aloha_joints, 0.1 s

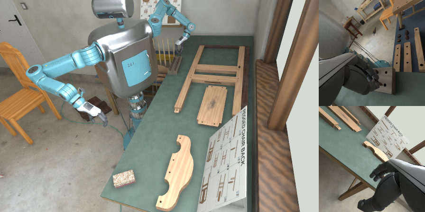R joints 108 121 -111 136 84 -51 -11, 291 -401 167, 0 0 -100, 91 42 0, 64, tips 15 7 124, 21 86 125, 5 86 125. L joints 76 131 -119 95 120 -80 -160, -36 554 83, 0 0 -100, 28 96 0, 3, tips 15 -38 124, 23 -55 126, 6 -58 125. Torso joints 340. Base. Camera 1137 -593 896, -62 44 -65, 66 74 -13
[1.323, 2.283, -2.078, 1.651, 2.103, -1.391, -2.790, 0.03, 0.015, -0.038, 0.124, 0.023, -0.055, 0.126, 0.006, -0.058, 0.125, 1.892, 2.111, -1.944, 2.378, 1.474, -0.892, -0.184, 0.67, 0.015, 0.007, 0.124, 0.021, 0.086, 0.125, 0.005, 0.086, 0.125, 0.340, 0.000, 0.000, 0.000]

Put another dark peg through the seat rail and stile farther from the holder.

[1.321, 2.257, -1.996, 1.617, 2.206, -1.422, -2.638, 0.00, 0.016, -0.052, 0.119, 0.022, -0.048, 0.123, 0.006, -0.051, 0.122, 1.892, 2.107, -1.944, 2.379, 1.471, -0.892, -0.179, 0.67, 0.015, 0.007, 0.124, 0.021, 0.087, 0.125, 0.005, 0.087, 0.125, 0.340, 0.000, 0.000, 0.000]
